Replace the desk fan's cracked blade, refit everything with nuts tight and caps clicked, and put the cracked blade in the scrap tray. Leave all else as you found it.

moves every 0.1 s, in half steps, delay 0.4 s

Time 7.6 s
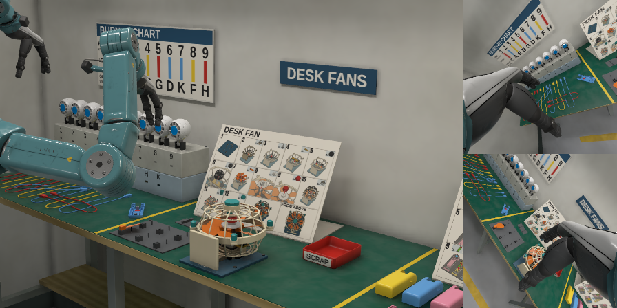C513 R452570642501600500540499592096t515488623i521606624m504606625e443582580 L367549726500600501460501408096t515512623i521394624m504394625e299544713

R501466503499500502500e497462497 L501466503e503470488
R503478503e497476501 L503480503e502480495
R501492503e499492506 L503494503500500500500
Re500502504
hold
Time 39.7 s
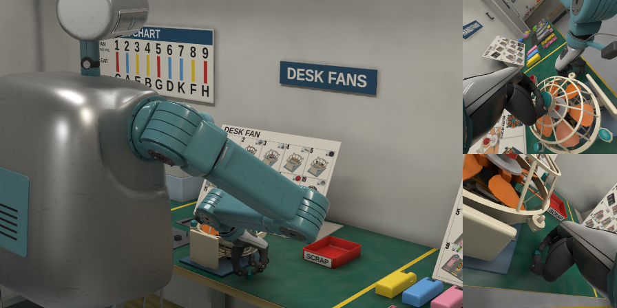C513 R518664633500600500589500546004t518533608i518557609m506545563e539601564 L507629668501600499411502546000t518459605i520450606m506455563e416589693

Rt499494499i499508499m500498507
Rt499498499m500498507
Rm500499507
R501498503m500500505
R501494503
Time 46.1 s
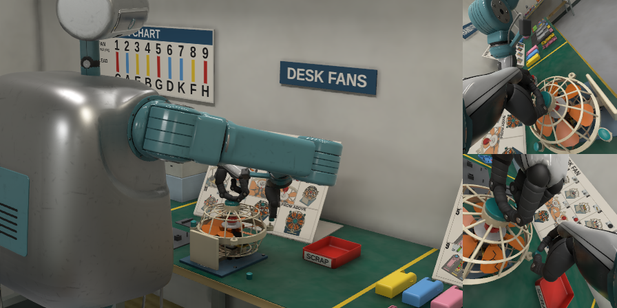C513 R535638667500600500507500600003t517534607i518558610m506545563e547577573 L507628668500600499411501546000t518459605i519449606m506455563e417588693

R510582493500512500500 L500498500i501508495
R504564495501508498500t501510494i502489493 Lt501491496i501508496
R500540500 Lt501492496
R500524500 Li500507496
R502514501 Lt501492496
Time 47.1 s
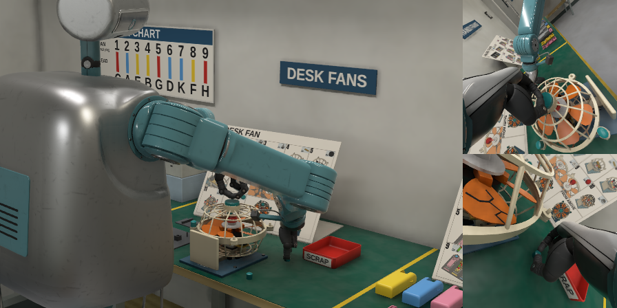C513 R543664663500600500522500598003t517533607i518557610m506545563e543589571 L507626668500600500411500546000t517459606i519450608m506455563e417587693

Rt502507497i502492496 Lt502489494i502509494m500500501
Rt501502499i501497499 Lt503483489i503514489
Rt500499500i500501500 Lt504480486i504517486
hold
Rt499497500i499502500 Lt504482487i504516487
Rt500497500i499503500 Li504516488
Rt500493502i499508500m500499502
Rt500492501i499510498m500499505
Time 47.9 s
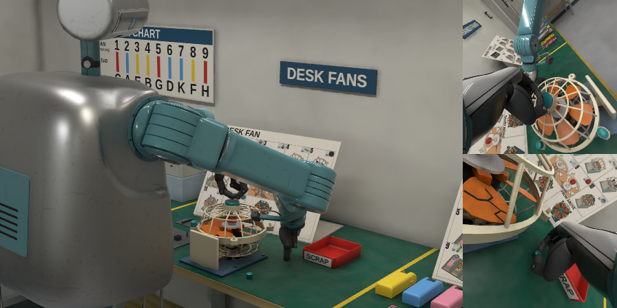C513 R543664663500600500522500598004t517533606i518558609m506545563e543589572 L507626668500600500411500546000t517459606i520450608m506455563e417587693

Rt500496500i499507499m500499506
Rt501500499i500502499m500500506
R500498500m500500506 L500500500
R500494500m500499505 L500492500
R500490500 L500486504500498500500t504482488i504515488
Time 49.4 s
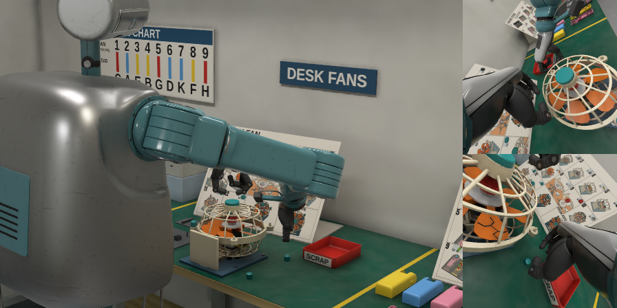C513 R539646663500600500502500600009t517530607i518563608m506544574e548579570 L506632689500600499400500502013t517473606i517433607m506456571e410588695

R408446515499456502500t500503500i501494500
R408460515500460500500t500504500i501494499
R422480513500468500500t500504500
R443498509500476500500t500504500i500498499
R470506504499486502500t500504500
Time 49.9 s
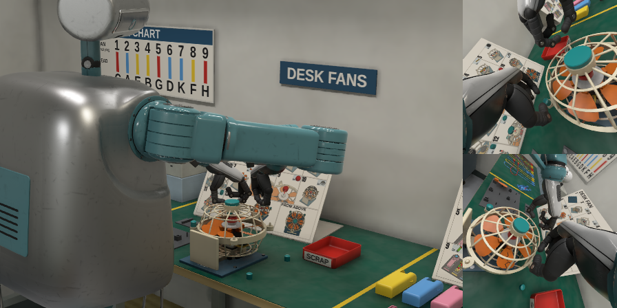C513 R520626666500600500463500593001t517533607i519555609m507544574e548570575 L505638693500600500401500487014t517473606i517432607m506456574e409591694

hold
Rt500505500
R500500500t500501499
Rt501505497i501495497m500500499
R500508500t502512492i503488492m500500497
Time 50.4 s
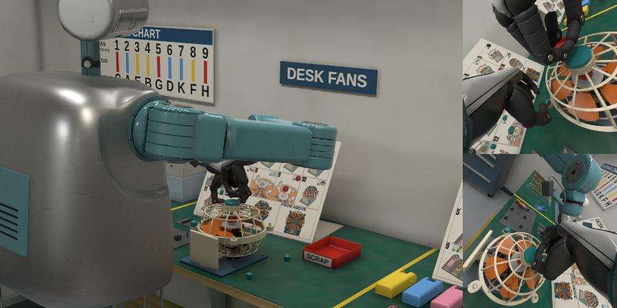C513 R507624668500600500446500584000t517538607i519551608m507544574e545571581 L505638693500600500401500487014t517473606i517432607m506456574e409591694

R500522500t503519487i504482487
R500530500t503520486i504482486m500500497e497508503
R500526500m500500497
R500518500i504483486m500500497
R501522498498500499500m500500497
R501526498m500500497
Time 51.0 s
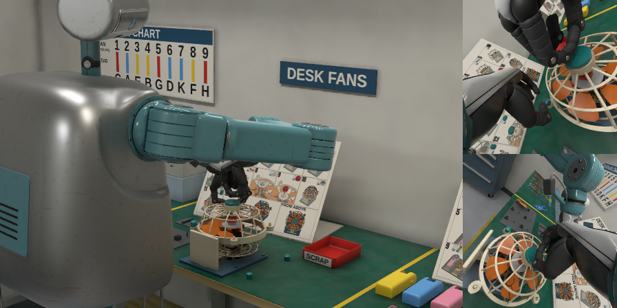C513 R507627668500600500446500584000t518540606i519550607m507544571e544572582 L505638693500600500401500487014t517473606i517432607m506456574e409591694

Rm500500497 L501502503
Rm500500497
Rm500500497
hold
Rm500501498 L501502503
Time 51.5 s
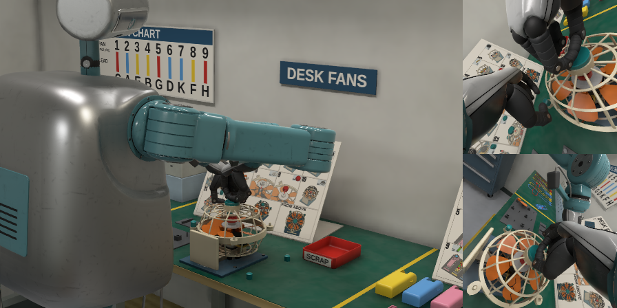C513 R507628669499600501447499585000t518540606i520549607m507544566e544572582 L505638693500600500401500487014t517473606i517432607m506456574e409591694

L501512503
L502524505
L502528505
L503524503
L501516503
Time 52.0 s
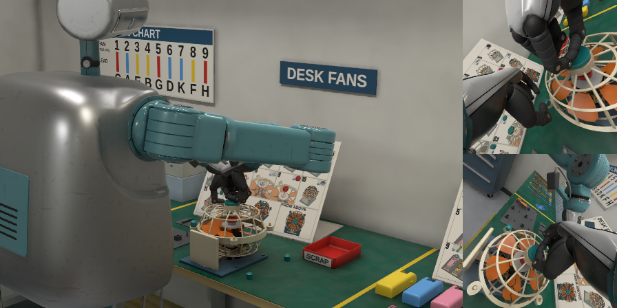C513 R507628669499600501447498585000t518540606i520549607m507545563e544572582 L505639693500600500401500487014t517473606i517432607m506456574e409592693

hold
hold
Lt500498500i500502500
Lt501495500i501505500
hold
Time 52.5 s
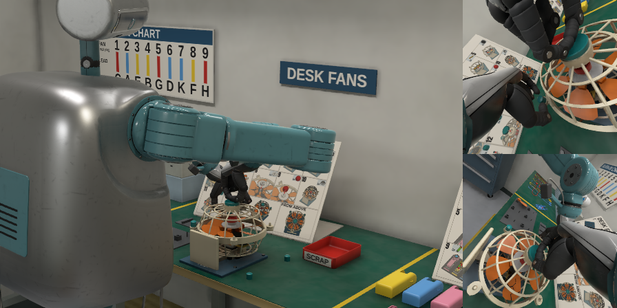C513 R507628669499600501447498585000t518540606i520549607m507545563e544572582 L506644693500600500401500487014t517473606i517433607m506456574e409594692

Li500505500
Li500504500
Lt500499500i500504500
Lt500498500i501505500
Lt500497500i500500501
Lt500498499i500503499
Lt501491495i502509494m500500498
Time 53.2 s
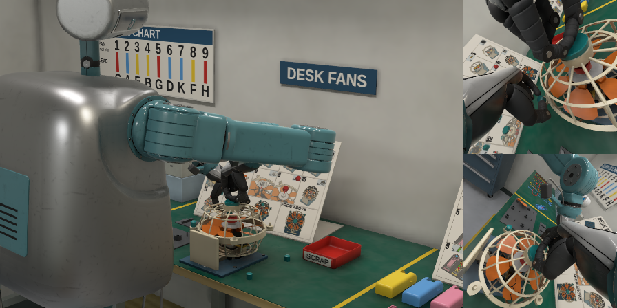C513 R507628669499600501447498585000t518540606i520549607m507545563e544572582 L505644693500600500401500487005t518468606i518440608m506456574e409594692

Lt502485491i504516490m500500497
Lt502483491i504516489m500500497
Lt502482490i504518489m500500497
L501496503m500500497
L501492503m500500497
L502488501m500500497
L502484501
L502480501i504518487m500500497
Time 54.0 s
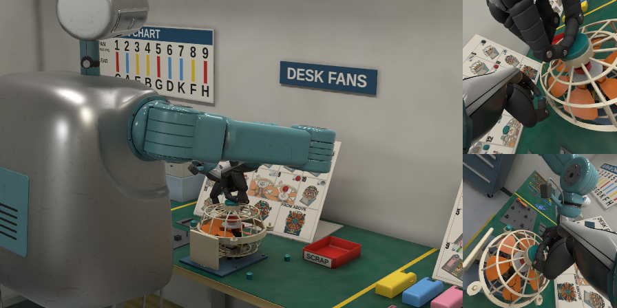C513 R507628669499600501447498585000t518540606i520549607m507545563e544572582 L505643693500600500401500487002t518466606i518441608m507456570e409593692

L502476501t503480488i505520486m500500497
L502474501
L500480500m500499498
hold
hold
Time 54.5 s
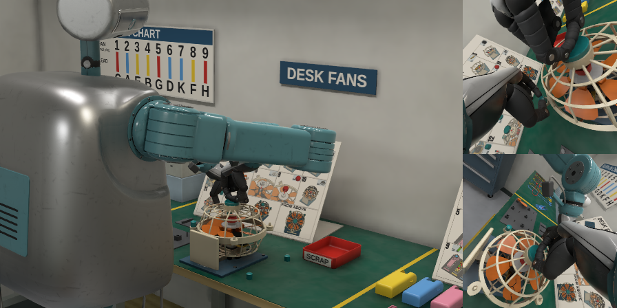C513 R507628669499600501446498584000t518540605i520549606m507545563e544572582 L505642693499600500401499487002t518466607i518442609m507456566e409593693

L501502503
hold
hold
hold
hold
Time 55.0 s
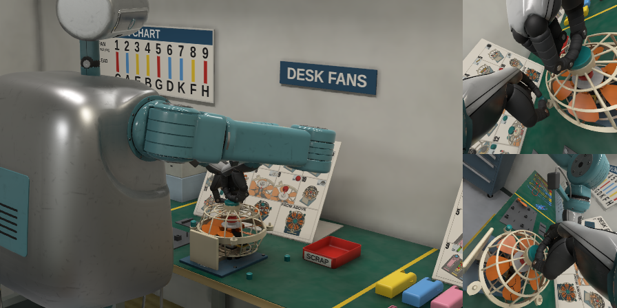C513 R507628669499600501447498585000t518540605i520549606m507545563e544572582 L506638693500600500401500487002t518466607i518442609m507455563e409592693

L501504503
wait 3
L486504516500494500500t502483489i504518488
L469510530500486500500t502485491i504516490
L456534539500476500500t501487492i503514491
L454560539500470500500t501488493i503513492
L464582532500468500500
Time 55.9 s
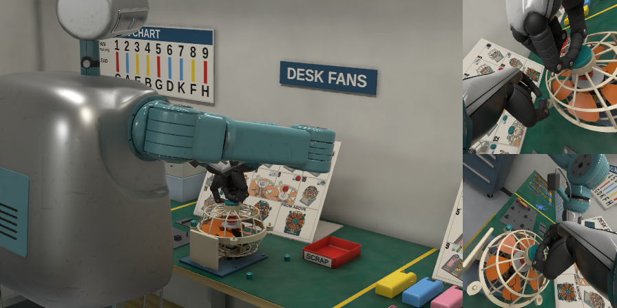C513 R507628669499600501447498585000t518540605i520549606m507545563e544572582 L505639694500600500401500486002t518466607i518442609m507455563e408592694

L477590522500468500500t501489494i501512493e487536481
L491580511500476500500t502490494
L496562505500484500500i500511494
L499540502500492500500i502510494
L502524501t502490495
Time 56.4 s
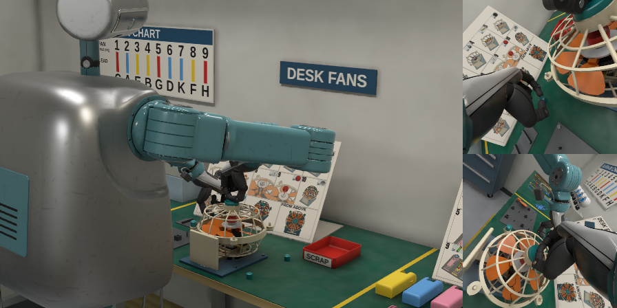C513 R507628669499600501447498585000t518540605i520549606m507545563e544572582 L495654702500600500408500461002t516466607i520442609m507455563e400598691

L502514501
L501510503i502509495
L501506503
hold
hold
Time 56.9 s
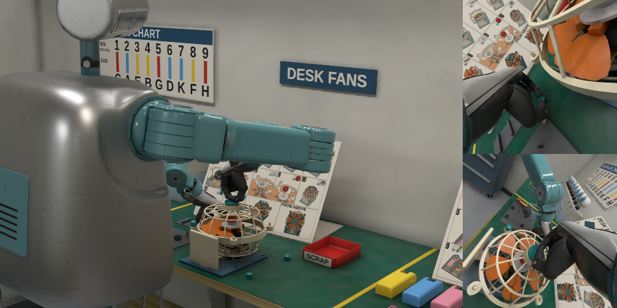C513 R507628669499600501447498585000t518540605i520549606m507545563e544572582 L494664703500600500411500454003t517466607i518442609m507455563e401603688

Lt501495498i501505498
Lt500500501i500501500
Lt500501500i500499500
Lt500502500i500498500
Lt500503500i499497500
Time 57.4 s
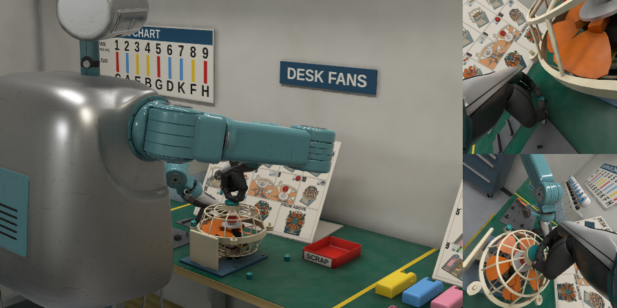C513 R507628669499600501447498585000t518540605i520549606m507545563e544572582 L494664703500600500411500454003t517466607i519442609m507455563e401603688

Lt500504500i499497500
Lt500509501i499490499m500501504
Lt500506501i499492499m500500506
Lt500502500i499495499m500500506
Lt500499499m500500506
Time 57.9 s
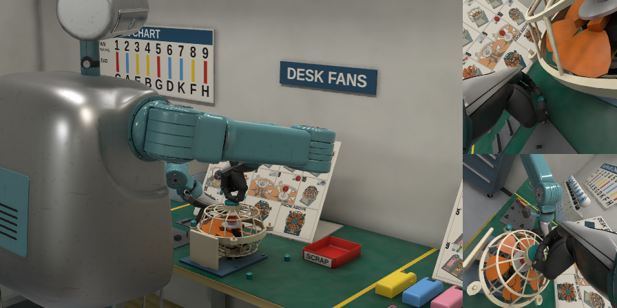C513 R507628669499600501447498585000t518540605i520549606m507545563e544572582 L494664703500600500411500454006t517469607i518440609m507455563e401603688

L502498501m500501505
L502494501m500501504
L501488503
L501482503
L500472500500494500500
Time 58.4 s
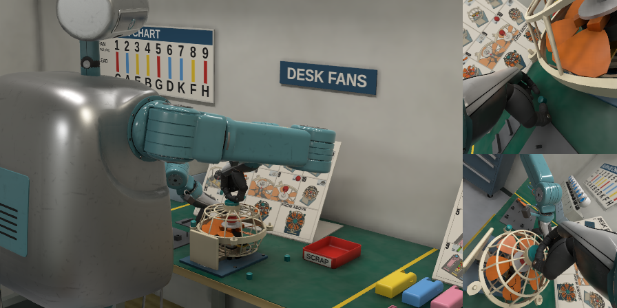C513 R507628669499600501447498585000t518540605i520549606m507545563e544572582 L494664703500600500411500455015t517474607i517432608m507456572e401603688

L499458497500484500500
L495442487499472502500
L491426472499462502500
L484422453500456500500e508496501
L477428439500454500500
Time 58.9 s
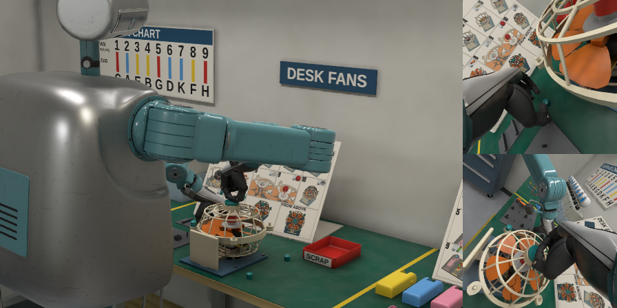C513 R507628669499600501447498585000t518540605i520549606m507545563e544572582 L494657702500600500413501450014t517474607i517432608m507457574e400602689

L474442427499454502500
L471454414499454502500
L470470412499454502500
L471488413499456502500e548524467
L475504423499462502500e552482497
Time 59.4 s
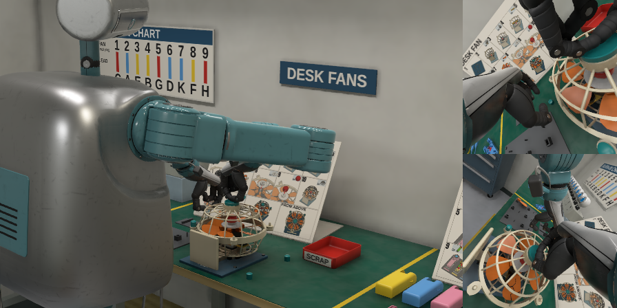C513 R507628669499600501447498585000t518540605i520549606m507545563e544572582 L489639689501600500438501422014t517474607i517432608m507457574e403602688

L482520443499470502500e547452521
L487528470500478504500e536452523
L494520489498488504500e519474511
hold
hold
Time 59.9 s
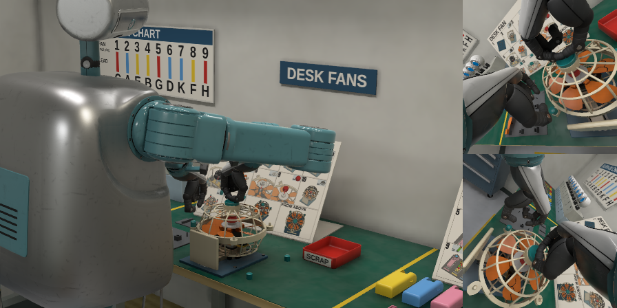C513 R507628669499600501447498585000t518540605i520549606m507545563e544572582 L482636669502600500469501405014t517474607i517432608m507457574e414602686

L502514501
L502526501
L502530501
L504524502
L502514501
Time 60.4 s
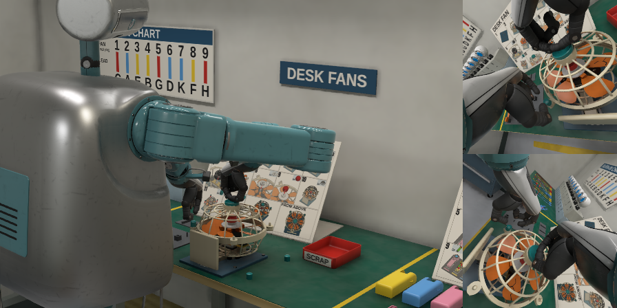C513 R507628669499600501447498585000t518540605i520549606m507545563e544572582 L481639667500600500475500403014t517474607i517432608m507457574e416599687

hold
hold
L501502503t500497500i500503500
Lt501495500i501505500
Li501505500
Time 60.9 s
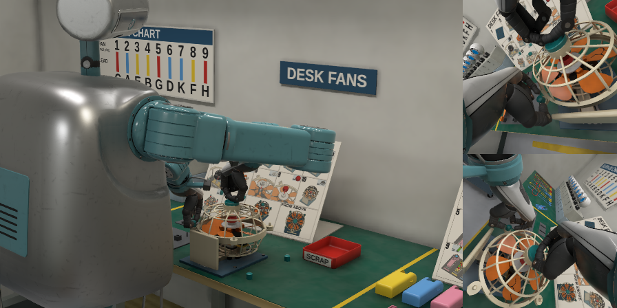C513 R507628669499600501447498585000t518540605i520549606m507545563e544572582 L481644667500600500474500403014t517474607i517432608m507457574e416600686

Li501505500
Li500505500
Lt500499500i501505500
Lt500498500i501505500
Lt500497500i500501500
Lt500498499i500504498
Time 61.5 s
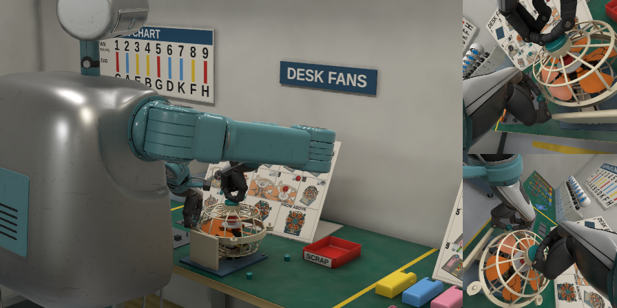C513 R507628669499600501447498585000t518540605i520549606m507545563e544572582 L481644667500600500474500403006t518469607i518439608m507457574e416600686

L502496501t501491495i502510494m500500498
L502492501t502485491i504516490m500500497
L502488501t502483490i504518488m500500497
L502484501t502482490i504519487m500500497
L504480502i505520487m500500497
L504480500t502481489i505520486m500500497
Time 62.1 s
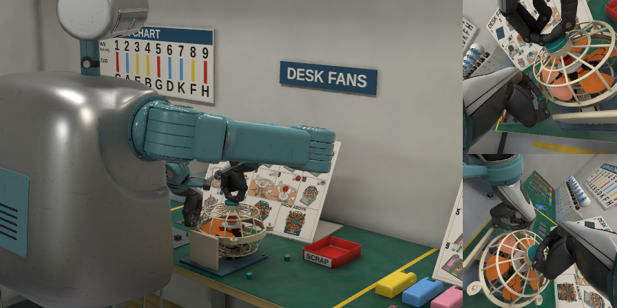C513 R507628669499600501447498585000t518540605i520549606m507545563e544572582 L481643667500600500474500403002t518466606i518442609m507456572e416600686

L504478500t501481487m500500497
L504476500m500500497
L504480502e509482509
L503492503t502481487m500500497e508480510
L501496503e506486507
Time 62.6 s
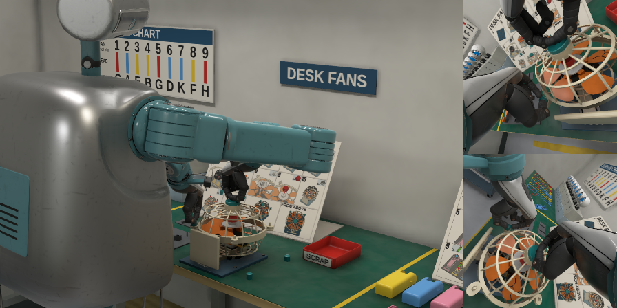C513 R507628669499600501447499585000t518540605i520549606m507545563e544572582 L482641667500600500475500403001t518466608i518443610m507456568e417599686

L499498502500498500500
L499502502m500499499
hold
hold
R502512496t503517490i503486490 L487506514500504500500t501483490i504516489m500499499
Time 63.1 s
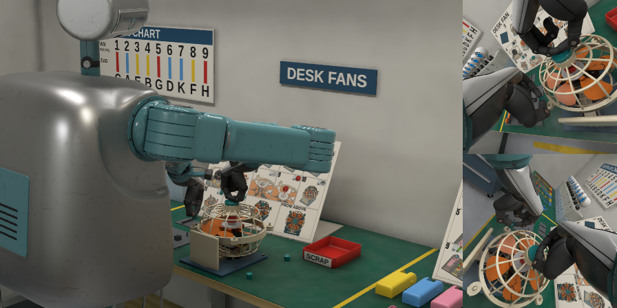C513 R507628669499600501447498585000t518540605i520549606m507545563e544572582 L482637667500600500475500403002t518466607i518443609m507456564e418596688

R501500498t502515492i502488492 L472516529500506500500t501486491i503514490
R501488498t502513493i502490493 L460540539500508500500t501487492i503513491
R500478500t502511494i502491494 L461564537500512500500t501488493i503512492
R500470500 L470582528500512500500t500489494i502511493e441510509
R500472500t502510495i502492495 L478590519500512500500t500490494e459514499
R502482501t502509495 L490578508500508500500i502510494e476516494
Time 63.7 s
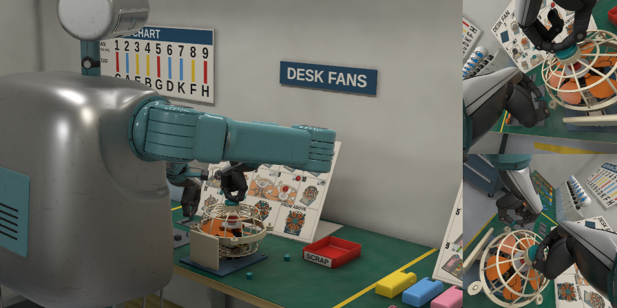C513 R507628669500600500446500584000t518541606i520550607m507545563e544572582 L478640671500600500473500404002t519466607i519443609m507455562e410596690

R500494500i502493495 L497560503500506500500t500490495
L500538500t500491495i502509494
Rt501508495 L500524500
L500514500
R500500500i501493496 L500508500
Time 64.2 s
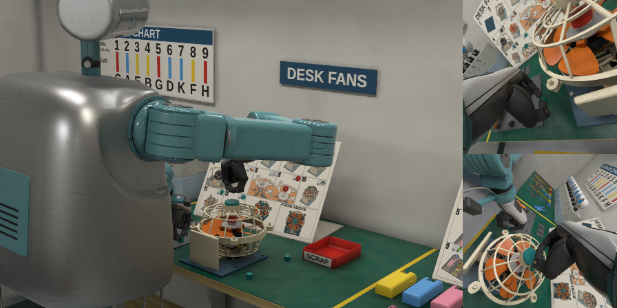C513 R507622669500600500447500585000t517540606i519550607m507545563e545569582 L472659677500600500464500407003t518467607i518443609m507455562e401600690

hold
Ri501493496
hold
Rt502507496i499495496
Ri500494496
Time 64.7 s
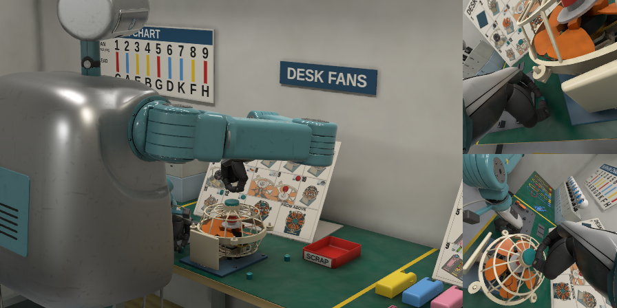C513 R507622668500600500447500585000t517541606i521550607m507545563e545569582 L472664677500600500463500407003t518467607i518443609m507455562e401601689

Rt502508496
Rt502504502i499499504m500500501
Rt501488514i497514515m500499503
Rt499467519i497538519m500498507
Rt498456514i496549511m500498508
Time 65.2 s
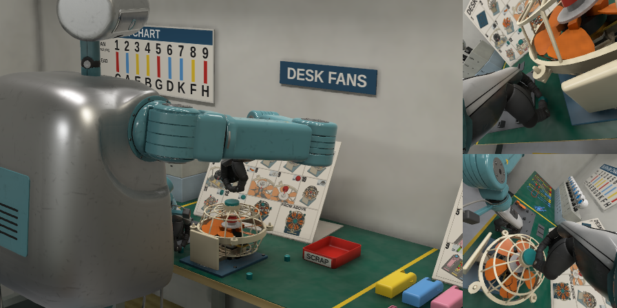C513 R507622668500600500447500584000t517541606i521550607m507545563e545569582 L472664677500600500463500407003t518467607i518443609m507455562e401601689

Rt498463505i498540501m500499508
Rt499478498m499501505
Rt499488497
hold
Rt500496499
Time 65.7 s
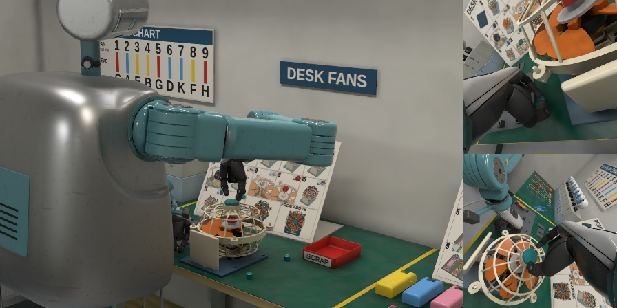C513 R507622668500600500447500585047t516505626i517593627m507543570e545569582 L472664677500600500463500407003t518467607i518443609m507455562e401601689

hold
hold
hold
hold
hold
hold
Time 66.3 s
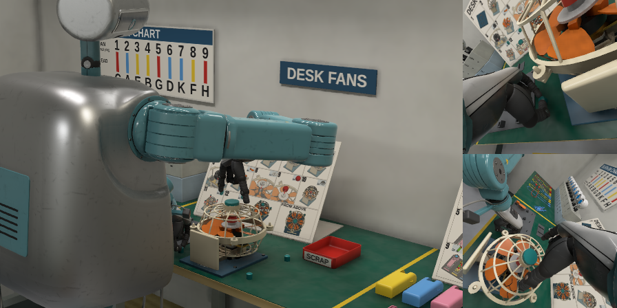C513 R507622668500600500447500585072t515488623i516605624m506544574e545569582 L472664677500600500463500407004t518467607i518443609m507455562e401601689

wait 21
Lt500493497i501508496
Lt500497499i500503499
Lt500501500i500499500
hold
Lt500502500i500498500
Lt500503500i500497500
Lt500505501i499494500m500500501
Lt499508501i499490499m500501505
Lt499505499i499493499m500501506
Lt499501499m500500506
Rt500502500i499495501 Lm499500506
R500506500t500507501i499488501 L500496500m499501505
R498512499t500512501i500484501 L500490500m500501504
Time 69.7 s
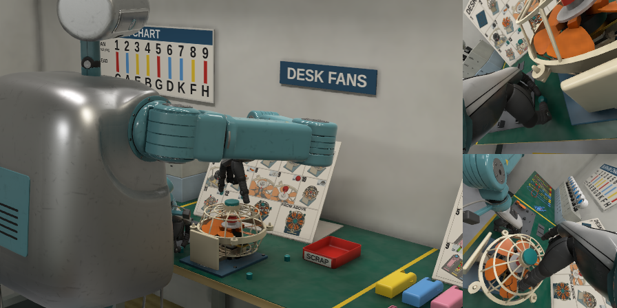C513 R507622669500600500447500585072t515488623i516605624m506544574e545569582 L472664677500600500463500407012t518473607i518436608m507455564e401602689

R498516499t500515501i500486500 L500484500
R497516501500498500500t500514500i500487500 L500480500500502500500
R497516501t500513500i500494500 L498468504500512500500m500500501
R498516499t500507500i500494500 L496452509500528500500
R498516499t500506500i500496500 L492436518500542500500
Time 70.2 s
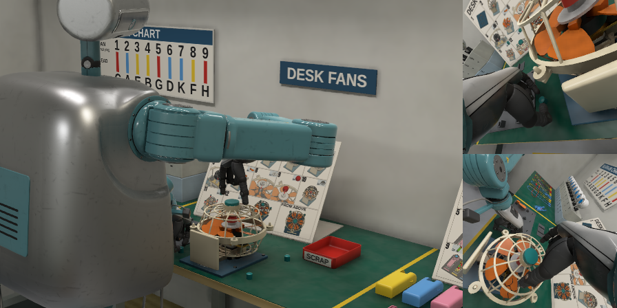C513 R507624668500600500447500585056t515497624i515591625m506544574e545570582 L472663677500600500463500407015t517474606i517432608m506457573e401601690

R498516499t500504500 L487426523499552502500e444428541
R500512500 L486422527499556502500e437420537
Rt500501500i500498500 L485420528498556499500e433422527
R500500500t500505500i500493500m500500499 L485420528498556499500e430426519
Rt500499500i500499500m501500500 L485422528500556500500e433428512
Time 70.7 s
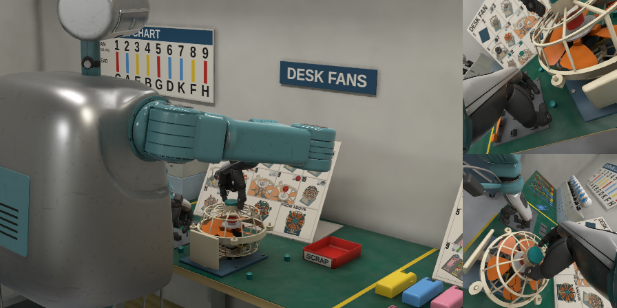C513 R506628668500600500446500584035t515512624i515579625m506544574e544572582 L471651679500600500443500418014t517474606i517432608m506457574e392590697

Rt500501500i500502500 L487432525500548500500
Rt500501500i500499500m500500501 L489446519498538499500
Rt500505500i500495500 L494468513498522499500
Rt500505500i500495500
Rt500505500i500496500 L499498502499502502500
